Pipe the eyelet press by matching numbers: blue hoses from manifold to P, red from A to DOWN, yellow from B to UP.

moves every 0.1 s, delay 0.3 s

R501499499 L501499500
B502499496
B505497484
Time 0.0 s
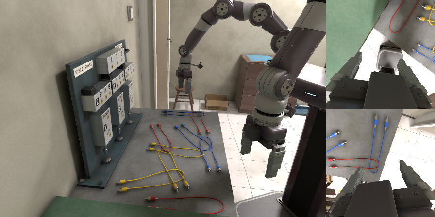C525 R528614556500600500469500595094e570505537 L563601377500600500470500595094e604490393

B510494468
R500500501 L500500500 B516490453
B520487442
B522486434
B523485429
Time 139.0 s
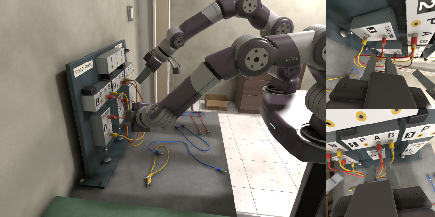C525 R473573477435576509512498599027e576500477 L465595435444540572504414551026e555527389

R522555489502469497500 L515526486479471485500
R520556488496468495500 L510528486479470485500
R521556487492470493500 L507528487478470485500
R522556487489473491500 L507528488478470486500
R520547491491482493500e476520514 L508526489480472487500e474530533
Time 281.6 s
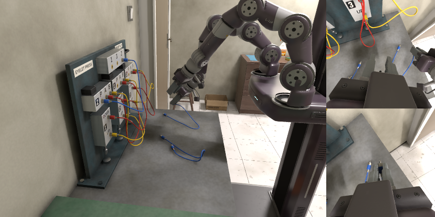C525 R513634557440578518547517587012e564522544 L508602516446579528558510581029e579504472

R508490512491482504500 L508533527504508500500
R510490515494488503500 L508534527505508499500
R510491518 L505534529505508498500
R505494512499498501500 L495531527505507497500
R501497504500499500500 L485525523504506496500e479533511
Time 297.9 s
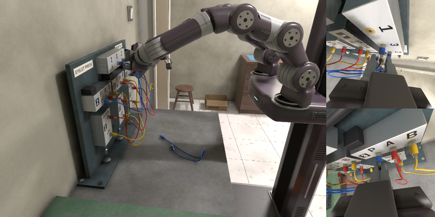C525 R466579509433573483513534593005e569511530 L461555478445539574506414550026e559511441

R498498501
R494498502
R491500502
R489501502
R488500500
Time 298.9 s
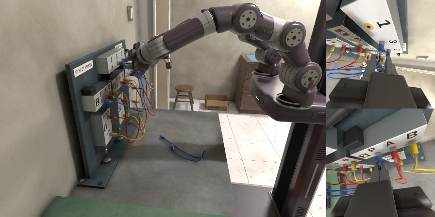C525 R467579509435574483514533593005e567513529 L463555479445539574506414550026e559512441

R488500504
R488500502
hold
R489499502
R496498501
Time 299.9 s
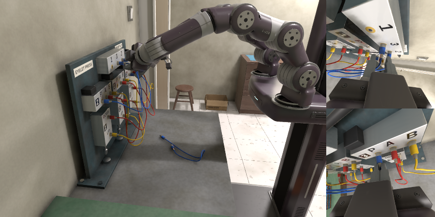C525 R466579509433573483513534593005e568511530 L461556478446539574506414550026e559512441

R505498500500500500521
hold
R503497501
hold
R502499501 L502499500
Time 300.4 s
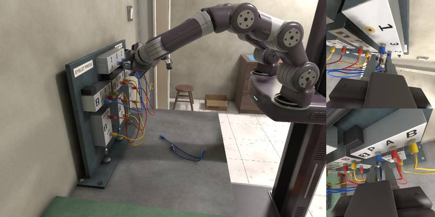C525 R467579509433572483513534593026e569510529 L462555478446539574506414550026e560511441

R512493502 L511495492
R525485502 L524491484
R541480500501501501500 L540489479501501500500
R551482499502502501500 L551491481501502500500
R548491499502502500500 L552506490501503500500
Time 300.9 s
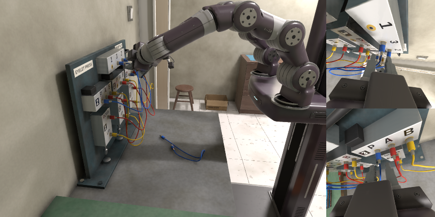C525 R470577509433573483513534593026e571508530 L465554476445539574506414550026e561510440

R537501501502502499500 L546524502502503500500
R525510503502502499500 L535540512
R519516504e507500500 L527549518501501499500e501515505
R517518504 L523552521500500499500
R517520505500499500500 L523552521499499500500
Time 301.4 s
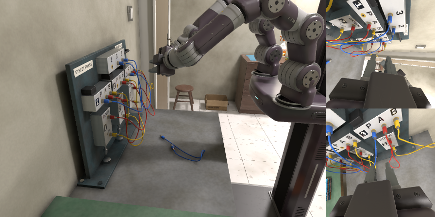C525 R492573510432572488516531594026e587494530 L489558471447536577508412548026e576500437

R518524507499499500500 L522552520498498500500
R519530509498498499500 L521551519497498500500
R521537511497498499500 L516541515
R522540512497497499500 L511529511
R519533510498498499500 L507514506
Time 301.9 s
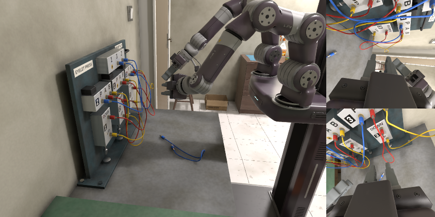C525 R500584513432572488516531594026e593499531 L500587481446538575507413549026e574509441

R513522507 L503503502
R507510503
hold
R502500500
hold
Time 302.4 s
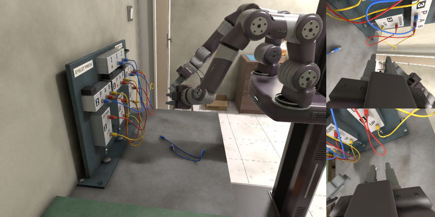C525 R508599517433572483513534593026e598511535 L504598485446539574507414550026e571516443

L501499500
hold
R500500500
L500499500
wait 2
L501499500
hold
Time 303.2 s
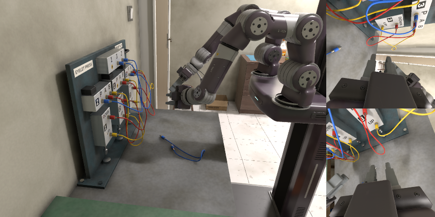C525 R508600518433572483513534593026e598512535 L504598485446539574507414550026e571516443

B499504500
B499517499
B499533499
B499544499
B499547499
B499541499
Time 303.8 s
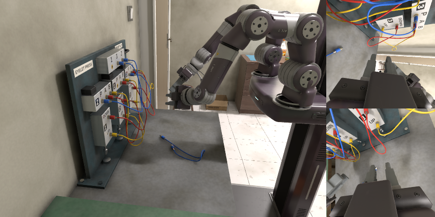C525 R508600515433572483513534593026e598512532 L503597482446539574507414551026e571516440

B499526499
hold
R502499507
hold
hold
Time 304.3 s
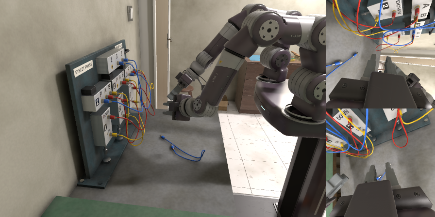C525 R506600493433573484514533593026e595512512 L501598460446538575507413549026e568516420

hold
hold
hold
hold
hold
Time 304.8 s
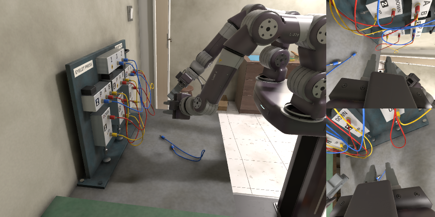C525 R506600495433572484514534593026e595512512 L501598462446539575507414550026e568516420

hold
L504509499493505504503
L507520498486511509500
L509526497479517513500
L509527497475521516500
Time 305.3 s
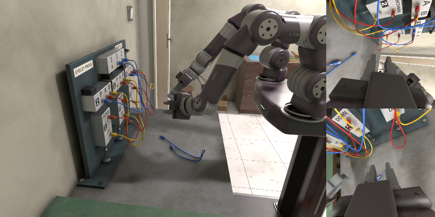C525 R506600495433572484514534593026e595512512 L501598462446539575507414550026e568516420

L509526497473524517500
L509525496473525517500
L509524496474525517500
L509525496475526517500
L509528496476527517500
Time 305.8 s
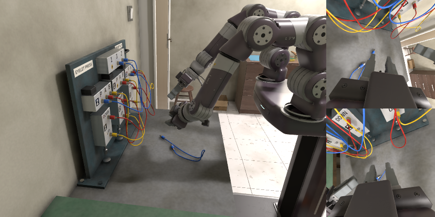C525 R506600495433572484514534593026e595512512 L505612461460558571550449570029e565520420

L510530495479526516500
L509529496486517510500
L508525497493507505500
L505515498
hold
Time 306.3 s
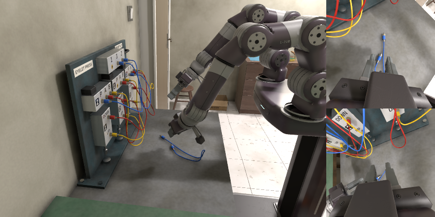C525 R506600495433572484514534593026e595512512 L510627458471575559588496548029e564525423

L501499500500500500500
hold
hold
L501499500
hold
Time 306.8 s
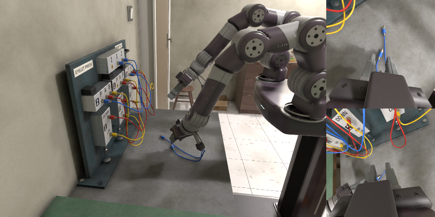C525 R506600495433572484514534593026e595512512 L511633458471577557589500545029e563529423

L500503503500504500500
L497510509500511500500
L495516512500515500500e483521503
Re499499500 L496518512500514500500e485524504
L498520511500510500500
L499522510
L500521507
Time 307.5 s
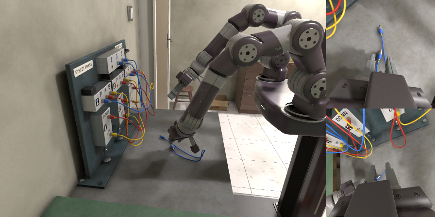C525 R506600495433572484514534593026e595512512 L510637461479577561595500533029e558534424

L500515503
L500508501
L501505500
hold
hold
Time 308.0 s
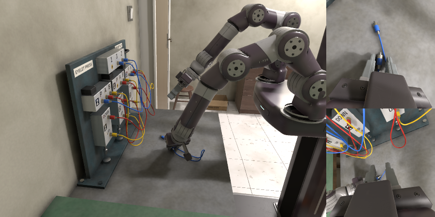C525 R506600495433572484514534593026e595511512 L509647465485577563597500524029e554544426

hold
L501505500499500501471
hold
hold
hold
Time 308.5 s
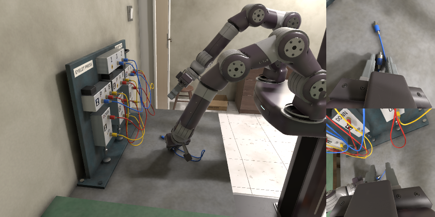C525 R506600495433572484514534593026e595511512 L509648465485576563597499524029e553545426

L497497500
L497483500
R499506497501503497500 L497469496504493497500
R500515492502507493500 L498459488513483488500
R498525488505514489500 L496461481520475482500
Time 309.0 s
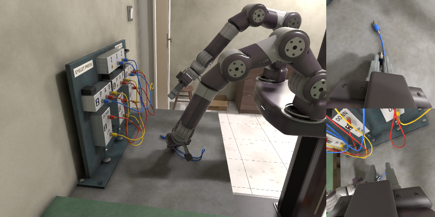C525 R506600495433572484514534593026e595511512 L509647465485576563597499524012e554544426

R496533486509522486500e476527473 L494468477523472480500
R496534486512526487500 L493474476523471480500
R496530488514527492500 L492477476523471480500
R498526490514525497500 L492478476523471480500
R497524491514522502500 L492478475523471480500
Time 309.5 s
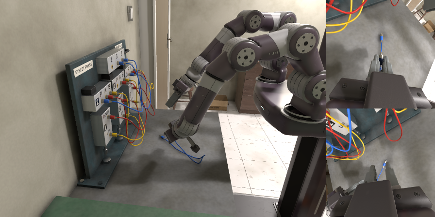C525 R505611490444583502537523590026e588519504 L507630458478564573582471550012e556534418

R497522491512517504500 L492477472522471480500
R496520491509512504500e492522486 L490475467522471480500e511492482
R496518491505507504500 L491475467518478485500
R497518490 L494479472510488492500
R498513492 L496486481
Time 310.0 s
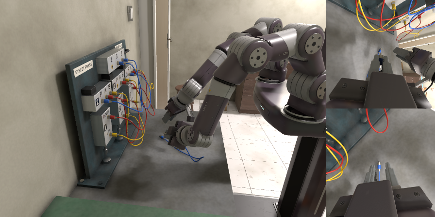C525 R502625484458580543572501569026e577540487 L502619444456544578531426559012e558532407

R499505497
R500501500500500500500
L501499501
hold
hold
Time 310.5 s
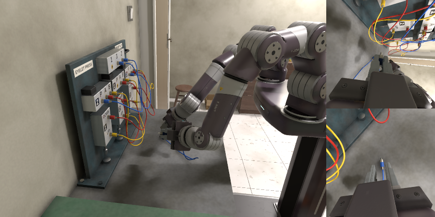C525 R501633480459577549577500564026e573549481 L498610431446538575507413550012e562528400

hold
hold
R500499501 L501499502
hold
hold
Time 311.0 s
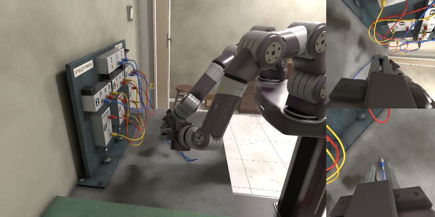C525 R501633480459577550577500564026e573550481 L498610431446538575507413550012e562528400

R501499501
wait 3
R497514508500502500500
R493529515500504500500e485521501
R492533515e483521501
R495528510
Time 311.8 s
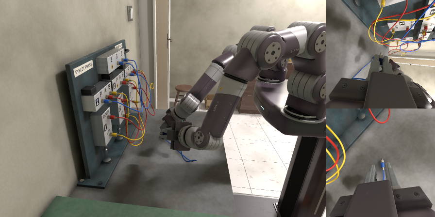C525 R500633480459577550577500564026e573550481 L498610432446538575507413550012e562528400

R498519505
R500511502
R501505501
R501503501499500500503
R501503501499500500503
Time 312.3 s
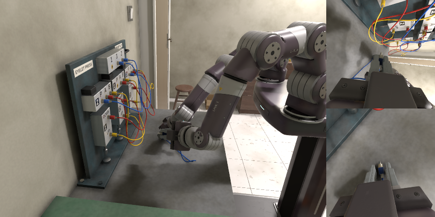C525 R497647485461577551579499561026e567560482 L498610432446538575507414550012e562528400

hold
hold
hold
R502503502500500500471
hold
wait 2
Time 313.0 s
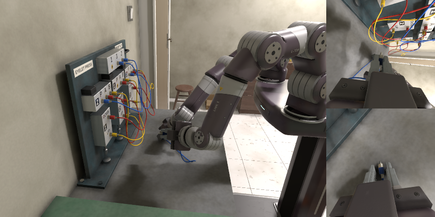C525 R497648485460576551579500561029e567561482 L499610432446538575507413550012e561528400

hold
hold
hold
L500499501
R500496501 L499492504
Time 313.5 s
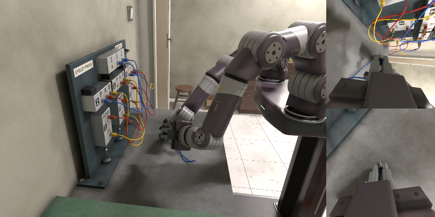C525 R497648486460576551579500562012e567561482 L499610432446538575507414550012e561528400

R500483501499500499500 L497480509
R499464498496499496500 L496467515
R498451494490496490500 L496454521500500500500
R495445490484492487500 L494448524
R491444486478487486500 L492447525
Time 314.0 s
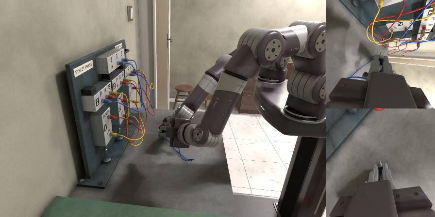C525 R496645485461577551579500562012e567558482 L497607433446538575507413550012e562525402

R488444483474482490500 L491447524
R485443481471479498500 L491447524
R483441480471479508500 L490447524
R480439481473480517500 L487448524
R476439484478484524500 L479454522
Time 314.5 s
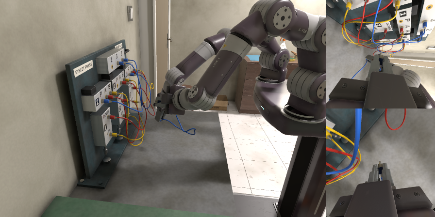C525 R493618479471594517566506575012e567531492 L493581445446539574507414550012e571507412

R472439487484488528500 L467464519
R464447492489493528500 L456478515
R454461497494497524500 L448491511
R455477501497499517500 L451499507
R466490503499500509500 L462501504
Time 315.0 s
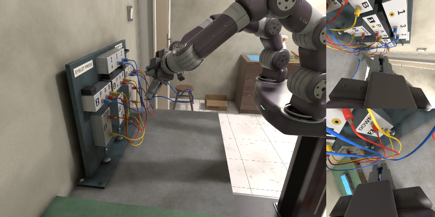C525 R481587470446577466528554579012e575516504 L483556457446539575507414550012e573499419

R481495503 L479500502
L493499501
R502497501499500501500
R502498500
hold
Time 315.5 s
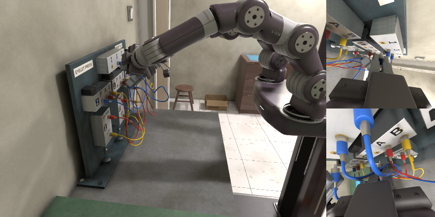C525 R463577469430560461511564576012e569524505 L461554461446539575507413549012e558509420

hold
hold
hold
L502498500
hold
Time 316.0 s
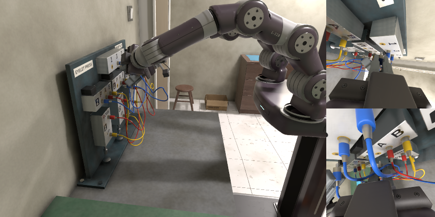C525 R462576469429559460511564576012e569524505 L461554461446538575507413549012e558509420

hold
hold
hold
hold
hold
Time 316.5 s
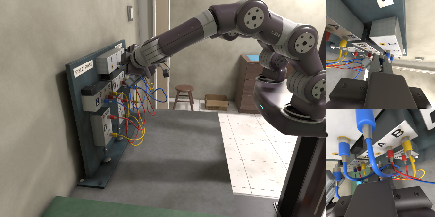C525 R462576469429559460511564576012e569524505 L461554461446538575507413549012e558509420

hold
R495499501 L495499501
R490498502 L488499502
R489499502 L487500502
R491499502 L490499502
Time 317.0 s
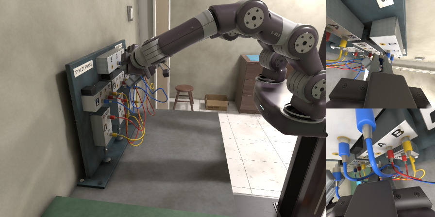C525 R462576469429559460511564576012e569524505 L460554461446538575507413549012e558509420

R493498502 L494498502
R494498502 L495498502
R494499502 L493499501
R492499502 L490499502
R489499503 L489499502
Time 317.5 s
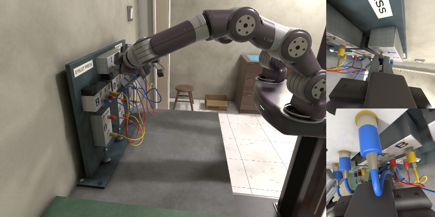C525 R456576470430559460511564576012e564528505 L455554461446538575507413549012e553514420

R488499503 L487499502
R488499503
hold
hold
hold
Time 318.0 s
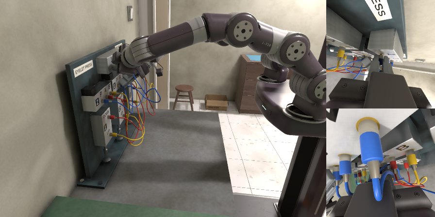C525 R456576470430560460511564576012e562531505 L454554461448539576507413550012e550518420

hold
L489500504
hold
R491499503 L492500504
R497498502 L499500503
R500498502 L502500503
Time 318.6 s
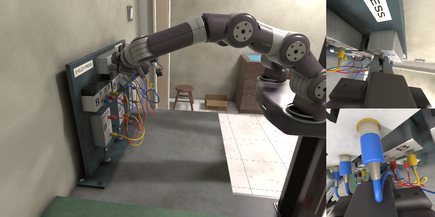C525 R455576470431560460511564576012e561531505 L454554461448539576507413550012e550518420

R500498502 L503500503
R500498502500500501510 L502500503499500500510
R499498502500500501506 L502500503499500500507
L502499502500500500500
hold
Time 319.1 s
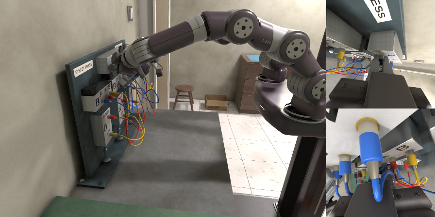C525 R455576470430559460511564576012e563529505 L453554461446538575507413549012e552515420

R508501499 L508499502
R519506494 L521502504
R524507491 L527503506
R516503494 L518500504
L506500501
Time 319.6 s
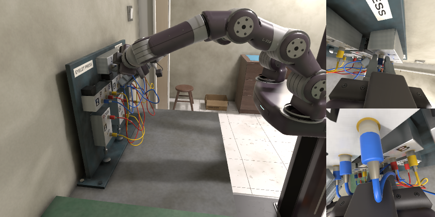C525 R456576470429558460510564576018e564528505 L454554462446538575507413549019e553514421

hold
L500500501500500500481
hold
hold
L502498500
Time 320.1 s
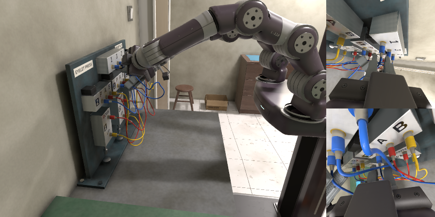C525 R461578467429558460510564576018e568526504 L461555463446538575507413549019e558510421

L500498501
L495498502
L490498502
L486498503
L485501504
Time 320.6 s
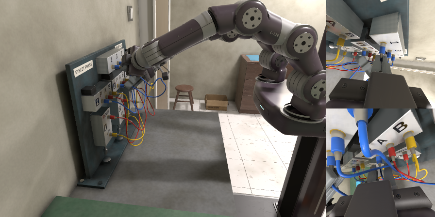C525 R461578467429558460510564576018e568526504 L461555463445538575507413549005e557510421

L486502504
L486503504
L487501503
L491499502
L499498500
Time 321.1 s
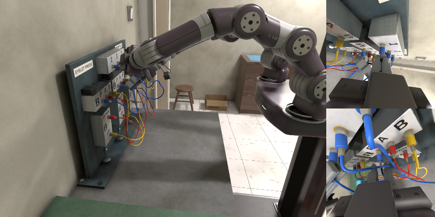C525 R463577467429558460510564576018e568526504 L460555464447539575507413549006e555512421

L503498499
L503498499
hold
hold
hold
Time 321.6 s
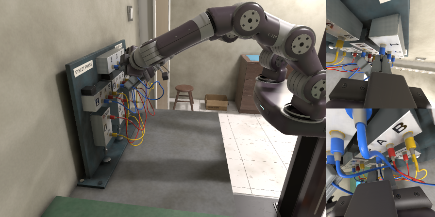C525 R461579467430559460510564576018e568526504 L459556464446538575507413549006e556511421

hold
hold
R503498500
R503498499
hold
